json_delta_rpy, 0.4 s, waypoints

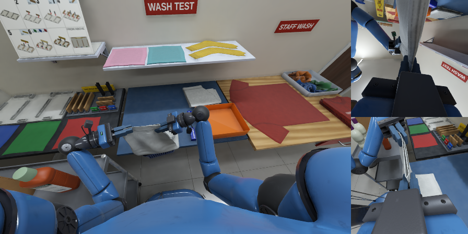R 425 46 1038, 4 88 -47, 100 -1 7, 8. L 418 174 1072, 33 -94 -12, 94 32 7, 9. Base. Head -6 52. Camera 105 -8 1535, 61 -7 -79, -11 -99 0

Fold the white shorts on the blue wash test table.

{"right": {"position": {"x": -0.9, "y": -0.8, "z": -0.3}, "rotation": {"roll": 0.1, "pitch": 0.1, "yaw": 0.0}, "grip": 0.07}, "left": {"position": {"x": 0.3, "y": 1.0, "z": -0.6}, "rotation": {"roll": 0.0, "pitch": 0.0, "yaw": 0.2}, "grip": 0.06}, "base": {"forward": -0.1, "left": -0.1, "turn_left": 0.0}, "head": {"pan": 0.1, "tilt": 0.1}}
